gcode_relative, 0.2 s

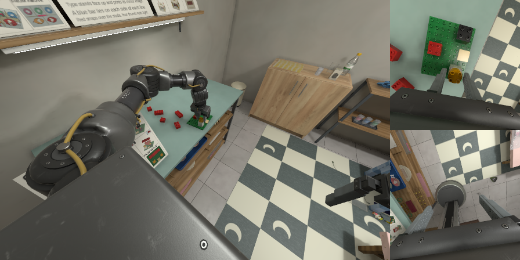R 349 -154 352, 0 0 -100, 0 -100 0, 110. L 619 439 65, 20 4 -98, 19 -98 0, 40. Base. Head 40 47. Camera 111 75 638, 52 43 -74, 64 -77 1

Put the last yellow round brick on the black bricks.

T2 G91 G1 X-1.9 Y1.1 Z13.2 A0.0 B0.0 C0.2 S40.0
